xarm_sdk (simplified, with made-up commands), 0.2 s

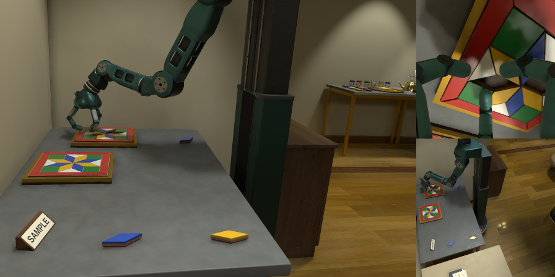R 458 -285 33, 0 0 -100, -100 8 0, 40, tips 0 -29 136, 24 14 136, -24 14 136. Base. Camera 420 1167 419, -28 -92 -27, -96 27 7
arm.set_servo_cartesian([458.4, -285.4, 33.3, -179.9, -0.2, -94.3])
arm.set_gripper_position(232)
arm.move_thumb(0.0, -29.1, 136.2)
arm.move_index(24.4, 14.1, 136.2)
arm.move_middle(-24.5, 14.1, 136.5)
base.move(0.0, 0.0, 0.0)

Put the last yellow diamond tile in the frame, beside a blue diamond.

arm.set_servo_cartesian([455.0, -270.6, 40.2, -179.9, -0.2, -92.8])
arm.set_gripper_position(277)
arm.move_thumb(0.0, -32.7, 137.0)
arm.move_index(28.5, 15.9, 137.0)
arm.move_middle(-27.8, 16.0, 137.2)
